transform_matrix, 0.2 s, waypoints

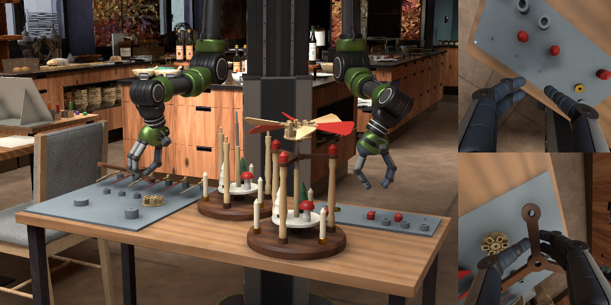R 405 -437 119, 15 -35 -93, 63 -69 36, 10, tips 0 -13 144, 12 13 146, -12 13 146. L 432 236 88, -1 12 -99, 2 -99 -12, 29, tips 0 24 146, 12 -23 147, -12 -23 147. Base. Camera 2119 -200 539, -98 1 -21, 1 100 -1
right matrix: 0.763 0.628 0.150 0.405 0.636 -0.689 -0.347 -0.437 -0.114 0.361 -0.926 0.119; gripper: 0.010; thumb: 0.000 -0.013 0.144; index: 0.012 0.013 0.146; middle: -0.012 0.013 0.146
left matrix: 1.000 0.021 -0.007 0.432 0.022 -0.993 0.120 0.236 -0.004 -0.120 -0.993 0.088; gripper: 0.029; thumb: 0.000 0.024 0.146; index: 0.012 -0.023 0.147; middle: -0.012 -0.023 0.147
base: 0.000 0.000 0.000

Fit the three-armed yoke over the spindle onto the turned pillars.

right matrix: 0.897 0.417 0.145 0.426 0.440 -0.816 -0.375 -0.381 -0.038 0.400 -0.916 0.154; gripper: 0.000; thumb: 0.000 0.010 0.131; index: 0.012 -0.007 0.137; middle: -0.012 -0.007 0.137
left matrix: 1.000 0.021 -0.007 0.432 0.022 -0.993 0.119 0.236 -0.004 -0.120 -0.993 0.088; gripper: 0.030; middle: -0.012 -0.022 0.147
base: 0.000 0.000 0.001
